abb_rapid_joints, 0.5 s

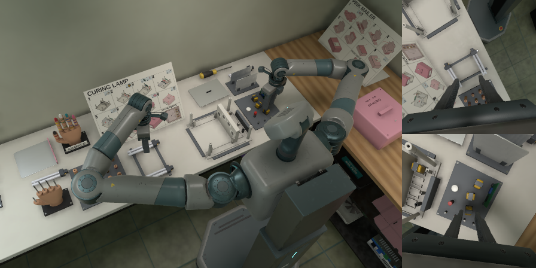R joints 83 60 -83 127 -93 93 51, 476 -299 71, 0 0 -100, 27 -96 0, 36. L joints 105 68 -89 126 -77 98 -52, 458 359 188, 0 0 -100, -94 35 0, 60. Torso joints 628. Base. Camera -354 589 1464, 49 -30 -82, -47 -88 4
T_ROB_R: MoveAbsJ [83.0,60.2,-83.4,127.3,-92.7,92.5,51.2], vmax, fine, tool0;
T_ROB_R: g_MoveTo 36.2;
T_ROB_L: MoveAbsJ [104.8,68.2,-89.5,125.6,-77.3,98.2,-52.3], vmax, fine, tool0;
T_ROB_L: g_MoveTo 59.7;
Set_torso [628.2];
Set_base [0.0,0.0,0.0];

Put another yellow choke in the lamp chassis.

T_ROB_R: MoveAbsJ [78.8,60.2,-84.8,126.7,-97.1,89.3,51.5], vmax, fine, tool0;
Set_base [0.1,-0.2,0.0];
